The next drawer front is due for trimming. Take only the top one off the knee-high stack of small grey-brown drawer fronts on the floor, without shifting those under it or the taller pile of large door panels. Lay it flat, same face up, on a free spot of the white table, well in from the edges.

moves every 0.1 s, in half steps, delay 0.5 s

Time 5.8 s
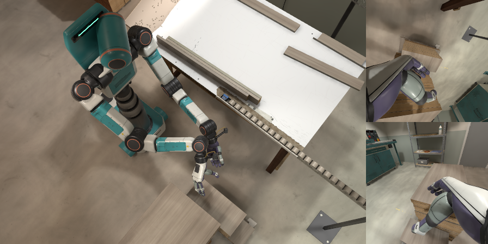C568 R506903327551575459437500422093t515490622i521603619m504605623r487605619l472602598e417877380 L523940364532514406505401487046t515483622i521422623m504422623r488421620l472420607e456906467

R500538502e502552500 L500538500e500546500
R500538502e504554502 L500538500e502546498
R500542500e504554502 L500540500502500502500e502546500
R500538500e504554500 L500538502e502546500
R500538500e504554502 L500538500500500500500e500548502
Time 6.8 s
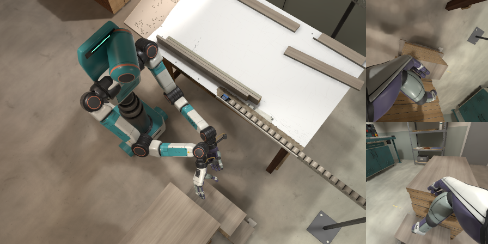C568 R506927327550576459437500422093t515490622i521603619m504605623r487605619l472602598e418908382 L523965364532515407506401486046t515483622i521422623m504422623r488421620l472420607e456931467

R500538502e504554502 L500536500e502548500
R500540500e504554504 L500540500e502548500
R500540500e504554502 L500540500e500548500
R500540500500500500500e504554502 L500540500e500548500
R498538500e506554504 L500538500e500548500
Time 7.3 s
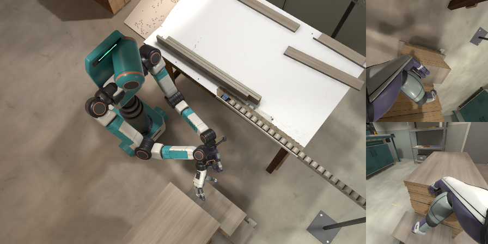C568 R506939327550576459437500422093t515490622i521603619m504605623r487605619l472602598e419923382 L523976364532515407505401486046t515483622i521422623m504422623r488421620l472420607e456945467

R498538500e506554504 L500538500e500548500
R500540500e506554504 L500538500e500548500
R500540502e506554506 L498540500e502548500
R500538502e506554506 L498538500e502548500
R500536500e508552504 L500534500e502548500
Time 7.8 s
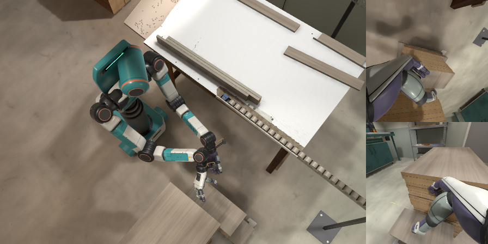C568 R506951327550576459437500422093t515490622i521603619m504605623r487605619l472602598e420939383 L523988364532515407505401486046t515483622i521422623m504422623r488421620l472420607e457958467

R500536500e508554506 L502536500e502548500
R500540500e508554508 L500540500e500548500
R500540500e508554510 L500540500e500548500
R500538500e508554512 L500538500e500546500
R498536500e508552512 L500536500e500546500
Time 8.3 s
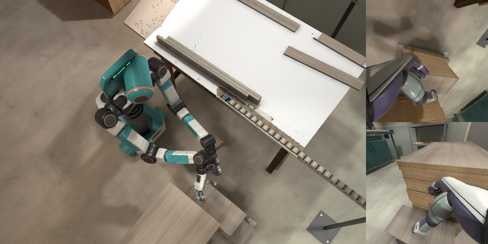C568 R506962327550576460437500422093t515490622i521603619m504605623r487605619l472602598e422954384 L523999364532515407505401486046t515483622i521422623m504422623r488421620l472420607e457971467

R498532502e509552514 L500532500e502546500
R500524500e514550513 L500526500e502546500
R500516500498500498500e514538513 L500516500498500498500e502536500
R500508500e509522518 L502508498e502520500
Re507508518 L502500498e502506498
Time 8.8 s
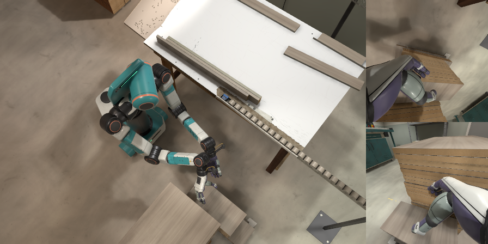C568 R506973327550576459437500422093t515490622i521603619m504605623r487605619l472602598e424969387 L523999364532515407505401486046t515483622i521422623m504422623r488421620l472420607e457985467

hold
hold
hold
L478498501504504500500
L454494502508510502500
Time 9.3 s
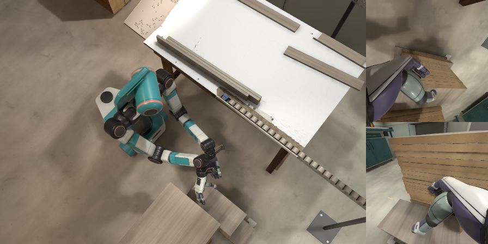C568 R506979327551575459437500422093t515490622i521603619m504605623r487605619l472602598e427980391 L523999364532514406504401487046t515483622i521422623m504422623r488421620l472420607e458995467

L430492501514516503500
L412492501518522503500e486504507
L404490500520524503500e486504507
L402490502520524503500e484502501
L402490500518524505500e488500498
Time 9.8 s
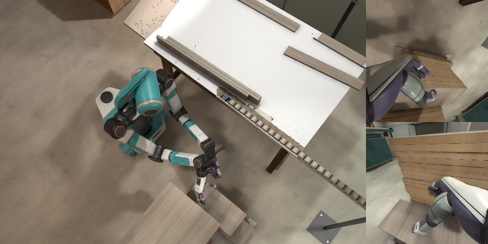C568 R506979327551575459437500422093t515490622i521603619m504605623r487605619l472602598e428980392 L522999364531515406504401486046t515483622i521422623m504422623r488421620l472420607e457995467

L410494499518524505500e500500498
L440512494514518503500e508498496
L474528487508510500500e518498497
L501526482e524496491
L519516481502502502500
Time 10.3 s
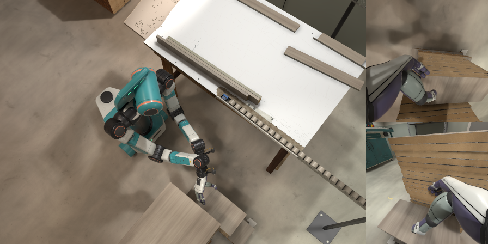C568 R506979327551575459437500422093t515490622i521603619m504605623r487605619l472602598e428980392 L497999364512531406502405469046t515483622i521422623m504422623r488421620l472420607e452996468

L526506487
R500498502 L528502493
L530500499
L532498501
L532498503
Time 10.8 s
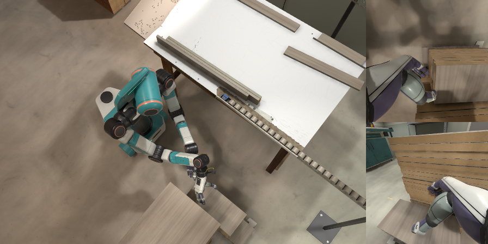C568 R506979327551576459437500422093t515490622i521603619m504605623r487605619l472602598e428980392 L484999362500541409499409459046t515483622i521422623m504422623r488421620l472420607e455996467

L530498503
L530500503
L530500503i500501500
L524498503
L516498503
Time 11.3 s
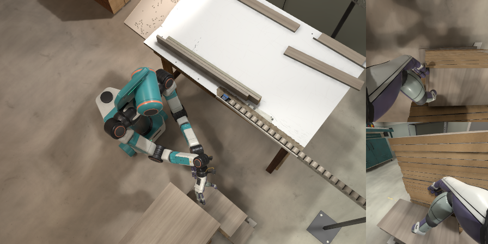C568 R506979327551575459437500422093t515490622i521603619m504605623r487605619l472602598e428980392 L492999360499541409500409459046t515483622i521421623m504422623r488421620l472420607e460994464

L508498500
Li501502499
hold
hold
R498516498e490504488 L506500512498500498500
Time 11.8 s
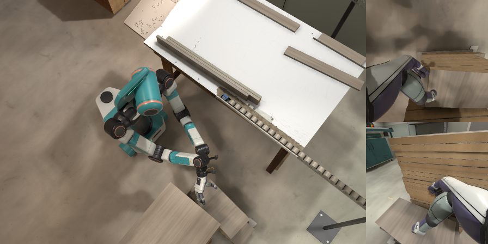C568 R506979327551575459437500422093t515490622i521603619m504605623r487605619l472602598e428980392 L500999361499541409500409459046t515483622i521421623m504422623r488421620l472420607e464993464

R498536494e477508475 L513500528496502500500
R496560492e469512467 L530506543490504500500i500501501e514504551
R496572490e463512463 L550510552482506499500i500499501
R494580490e463508461 L566514552476510501500e533498569
R494578488e469504465 L574516545474512503500e542490560
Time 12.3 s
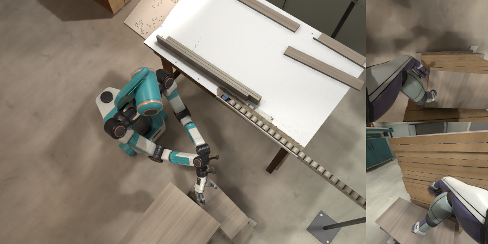C568 R506979327551576459437500422093t515490622i521603619m504605623r487605619l472602598e428980392 L501999361499541409500409459046t515483622i521422622m504422623r488421620l472420607e464993464

R494580488e477504481 L577518523474512503500
R494578490e486506497 L576520497476512501500
R496566494e492506504 L575520469478514501500
R498554496 L568522450482516503500
R498544498 L552518450488514502500e553464432
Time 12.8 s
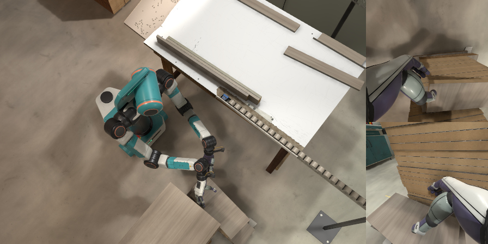C568 R505996325551575459437500422093t515490622i521603619m504605623r487605619l472602598e419983383 L511999372494529405498404471046t515483622i521422623m504422623r488421620l472420607e469994478

R500534502 L535512463492508502500e540466447
R504522504 L519506481496504500500e519480471
R508510506
R516502513
R523498515e520488497
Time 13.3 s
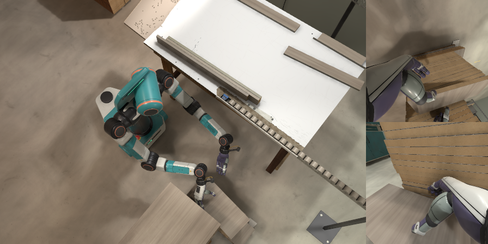C568 R504999322551575459437500422093t515490622i521603619m504605623r487605619l472602598e416984381 L532999369481507402499400493046t515483622i521422623m504422623r488421620l472420607e482987472

R536500503e535474481
R546500488e549460476
R551498482m500497501e557452478
R551498486m500496501r500498501e557448484
R542498502m500495501e546458494
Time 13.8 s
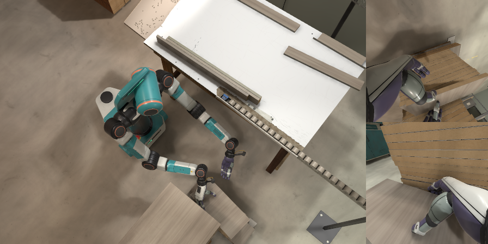C568 R506999323551575459437500422093t515490622i521603619m504607623r487607619l472602598e417984382 L537999364477503403498400497046t515483622i521422623m504422623r488421620l472420607e488983465

R531498519e534470503
R523498521m500494501e524480505
R515498517r500499500e516486505
R508500510e508494502
Rm500495501
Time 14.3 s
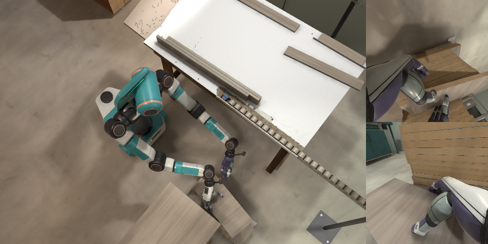C568 R518999321551575458437500422093t515490622i521603619m504608622r487607619l472602598e430973378 L537999364477503403498400497046t515483622i521422623m504422623r488421620l472420607e488983465

Rm500494501
hold
Rr500501500
hold
R498490500m500494502 L498498494498502502500t500499500i500501500m500501500r500502500l500502500
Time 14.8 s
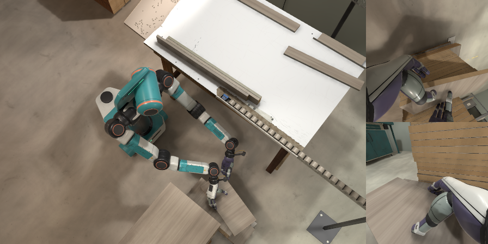C568 R523999325551575459437500422093t515490622i521603619m504606622r487605620l472602598e437967379 L537999364477503403498400497046t515483622i521422623m504422623r488421620l472420607e488983465

R494476500e485504479 L495500484496504502500t500492499i500505500m500503500
R486460499m500495501e475504463 L491500472496506502500t500499500i500501500m500502500l500501500
R480444505m500502499e466506455 L489500462496506504500t500497500i500504500m500504500r500504500l500503501
R471438515m500504499e461512461 L488498458496504502500t500498501i500505500m500505500r500506500l500506501
R465440525m500505499e461516473 L487498462496500502500m500505500
R461444533e463518481 L489498468496500500500t500496500i500504500m500505500r500505500l500505500
R459448537e467516485 L493500474498500500500t500495499i500505500m500502500
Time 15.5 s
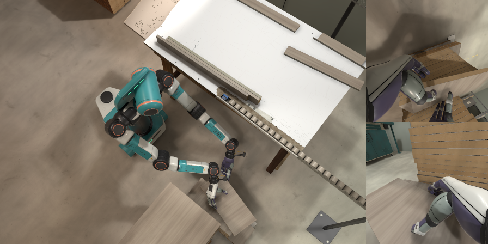C568 R523999325551575459437500422093t515490622i521603619m504601624r487606619l472602598e435968377 L536999362475502403499400499043t515481622i521423623m504423623r488422620l472421607e488982463

R457448536 L495500484t501483495i499511498m500505499r500507500l500506500
R457446536 Lt500499500i500504500m500503500r500503500l500503500
R459446537 Lt500499501i500504500m500505500r500505500l500506500
R459448537 Lt499506502i500498500m500504500r500506500l500506500
R465452533e487518516 Li500498500m500505500
